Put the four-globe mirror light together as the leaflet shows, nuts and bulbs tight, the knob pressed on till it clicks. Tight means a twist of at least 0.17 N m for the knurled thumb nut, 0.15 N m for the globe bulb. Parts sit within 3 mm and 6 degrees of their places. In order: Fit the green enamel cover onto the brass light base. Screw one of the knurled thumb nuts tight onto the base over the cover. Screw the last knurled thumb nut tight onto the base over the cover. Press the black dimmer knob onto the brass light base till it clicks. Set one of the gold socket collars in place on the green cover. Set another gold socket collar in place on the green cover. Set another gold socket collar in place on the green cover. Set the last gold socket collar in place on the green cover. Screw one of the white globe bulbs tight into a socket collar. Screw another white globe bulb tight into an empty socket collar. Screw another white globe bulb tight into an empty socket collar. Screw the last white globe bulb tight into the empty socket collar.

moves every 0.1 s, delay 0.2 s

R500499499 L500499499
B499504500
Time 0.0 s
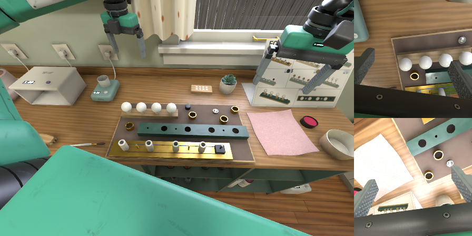C552 R568558323500600500405500532110e640516264 L454564380501600500595499468110e379525326

B496513500
B492525500
B488537501
B484548501
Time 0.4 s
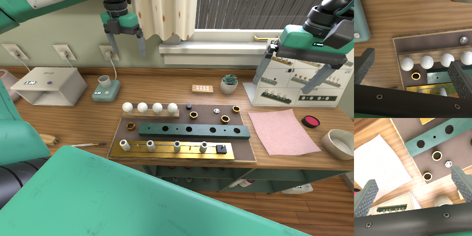C552 R568558323499600499405499532110e638516264 L453564380500600500595500468110e377525326

R496499499 L496500499 B482556501
B480560500
B480562501
B480561501
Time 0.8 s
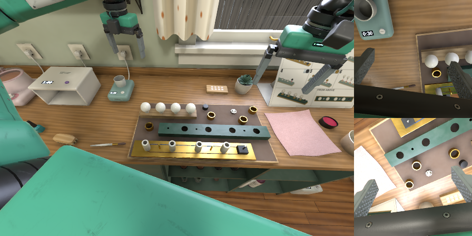C552 R568558323500600499405500532110e640516264 L454564380501600500595499468110e379525326

B482557501
B484550500
B487540501
B491529501
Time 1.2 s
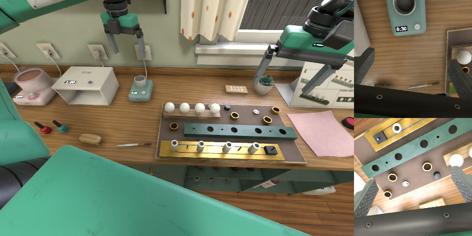C552 R568558323500600499405500532110e641516264 L454565380501600500595499468110e380525326

B495516500
hold
hold
hold
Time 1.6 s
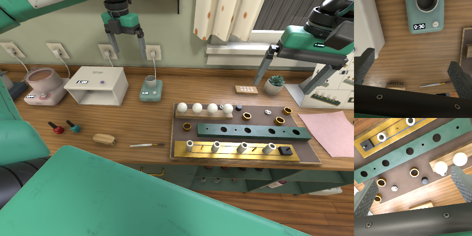C552 R569558323500600499405500532110e641517264 L455565380501600500595499468110e380524326

hold
hold
hold
hold
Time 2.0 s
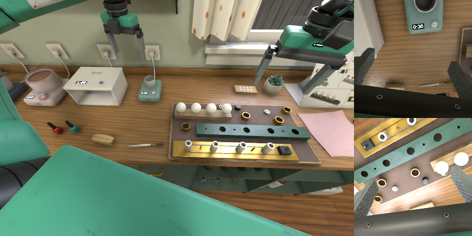C552 R568558323500600499405500532110e640516264 L454564380501600500595499468110e379525326

hold
R504510495500513500462 L493499501
R507522492501528500500 L483499504
R510532489501541500500e511507487 L473499508
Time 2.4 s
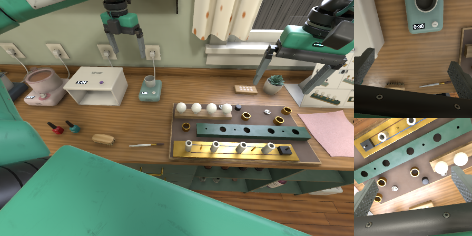C552 R568560322500600499408500538102e640517263 L453564381501600500595499468110e378525326

R512538487500549500500e511506485 L467498510
R513543486500552501500 L463499511
R513545486500551501500 L463499511
R511548488500545500500 L470499509
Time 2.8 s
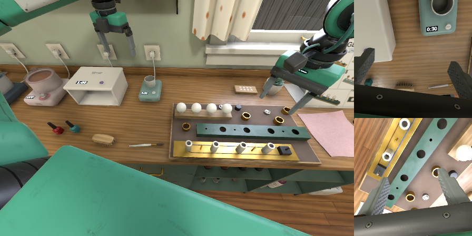C552 R574578317500600500458500591072e645520258 L438564386501600500595499468110e373529322

R509549490500537500500e507515496 L479499506
R506540493500523500500e505512499 L489499503
R503528496500510500500e503510502
R501515498501503500500
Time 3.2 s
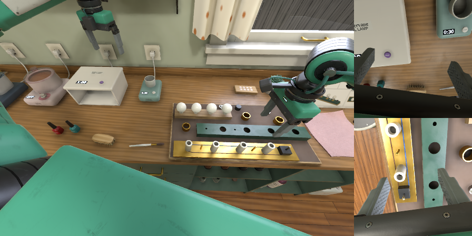C552 R577596314500600499502501600072e649526255 L430564388501600500595499468110e370531320

hold
hold
hold
hold
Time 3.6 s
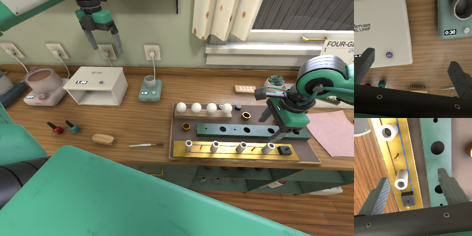C552 R577599314500600500503500600072e649528255 L430564388501600500595499468110e370531320

hold
R501498499 L501498497
hold
hold
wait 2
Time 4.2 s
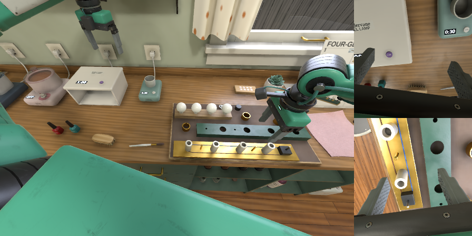C552 R577598314500600500503500600072e649528255 L430564388501600500595499468110e370531319

R496505505500500500492
R492511513
R488517520
R487521524
R487524522500501500500
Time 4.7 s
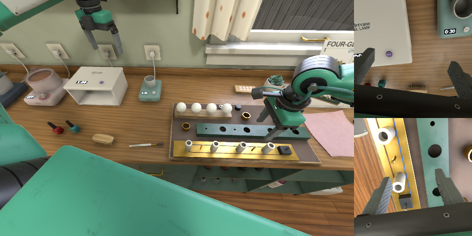C552 R575601318500600500503500600064e647529262 L430564388501600500595499468110e370531320

R489526518
R494528511e492512518
R498528504e495511512
R500525500
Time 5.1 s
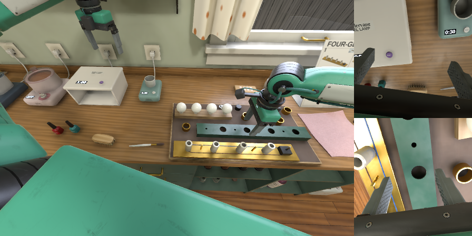C552 R570612326500600499504501600064e642533272 L430564388501600500595499468110e370531319

R500521499
R500513499
R501506499
hold
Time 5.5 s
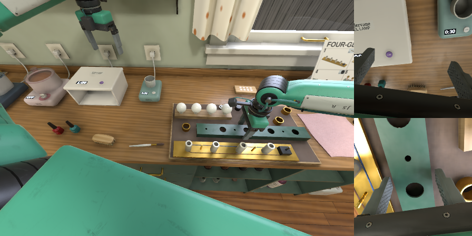C552 R569623327500600500504500600064e641538274 L430564388501600500595499468110e370531319

hold
R500499499500500500460
R500499499500500500460
R500500499500500500460
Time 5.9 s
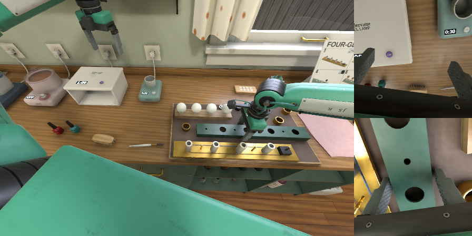C552 R569623327500600500504500600064e641538274 L430564388501600500595499468110e370531319

R501500499500500500490
R501500499500500500490
R501500499500500500490
hold
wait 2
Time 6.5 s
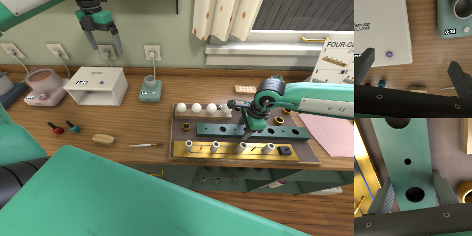C552 R569623327500600499504501600054e641538274 L430564388501600500595499468110e370531319

hold
R501488499
R501474498
R500457498
R499449498501501500500e498474491
R498454497500507500500
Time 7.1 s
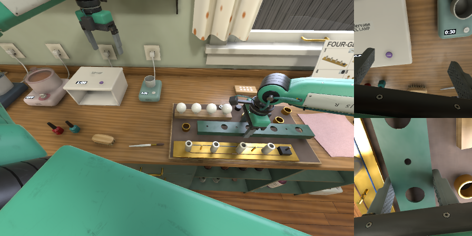C552 R569614327500600499504501600054e642534272 L430564388501600500595499468110e370531319

R496466495500515500500
R493480493500527500500
R490489491500538499500
R488495490500543499500e492488505
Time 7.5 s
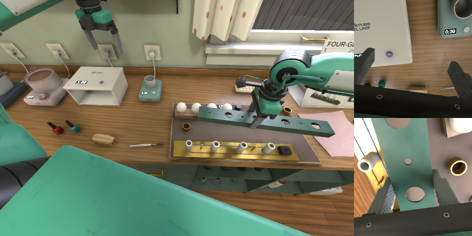C552 R567599325499600500534500594054e641526269 L430564388501600500595499468110e370531319

R487497489500543500500e492487504
R489498489500542500500e493488503
R491499489500543500500e494490502
R494499489500543500500e494490501
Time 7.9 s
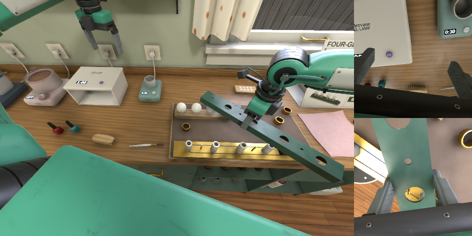C552 R563599321500600500579500561054e638521270 L430564388501600500595499468110e370531319

R495499488500543500500e495489499
R497498488499543500500e495489498
R498498488499543500500e496490497
R501498489500543500500e498490495
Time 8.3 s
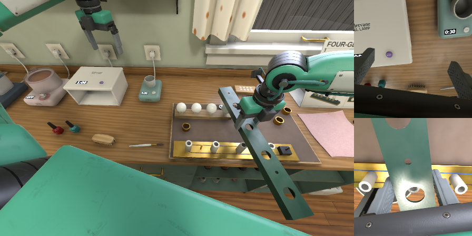C552 R560599317500600500600500493054e636515269 L430564388501600500595499468110e370531319

R502498488500543500500e499490494
R504498487499543500500e499490493
R505499487499543500500e500491492
R506499488500543500500e500491490
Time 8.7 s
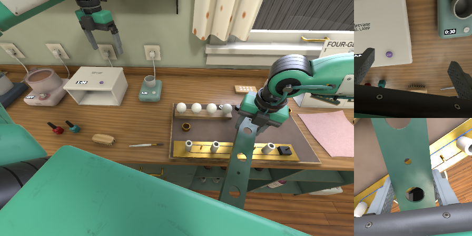C552 R561599313500600500581500441054e636511266 L430564388501600500595499468110e370531319

R506499488500542500500e500491490
R506499488499542501500e499491491
R505501488499540501500
R504508491500531501500
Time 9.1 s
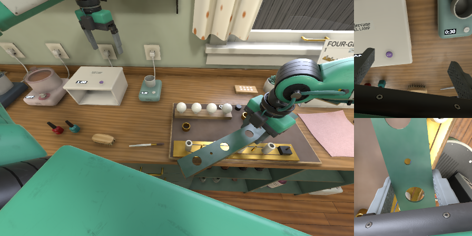C552 R564599308500600500523500403054e636506262 L430564388501600500595499468110e370531319

R503515494500519500500
R502522496500509500500
R501524498
R500522499
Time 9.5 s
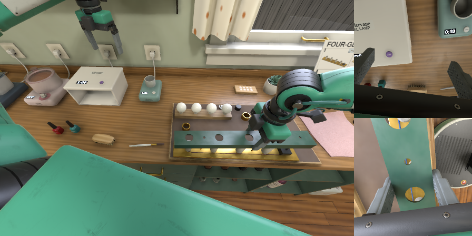C552 R565607306500600500497500400054e635507263 L430564388501600500595499468110e370531319

R500517499
R500509498
hold
hold
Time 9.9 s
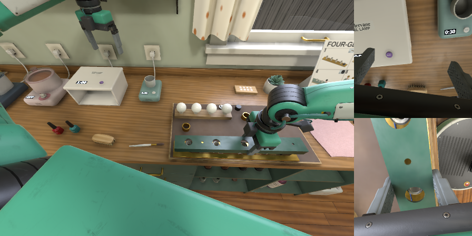C552 R564613306500600500498500400054e635510267 L430564388501600500595499468110e370531319

hold
R501499499500501501500
R502501499
R502503499
R501505499
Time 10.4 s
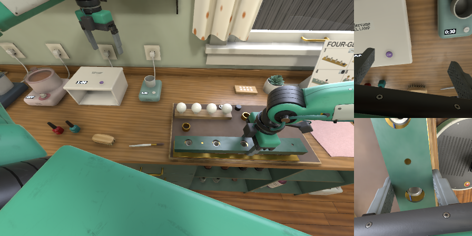C552 R565613306500600500497500400054e635511266 L430564388501600500595499468110e370531319

R500506498e497501505
R500507498e498503505
R500509499e501508505
R501511499e503516506
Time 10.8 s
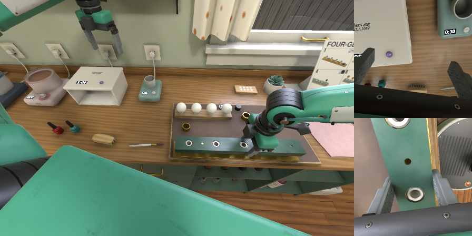C552 R565617306500600500497500400054e635512268 L430564388501600500595499468110e370531319

R501509499e506517504
R500506499500501501500e505515503
R500502499e503509501
Re501504500
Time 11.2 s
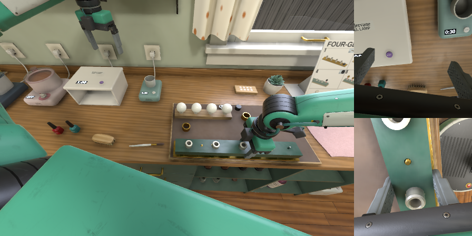C552 R565621306500600499497499400054e636517270 L430564388501600500595499468110e370531319

hold
hold
R500500499500501500514
hold
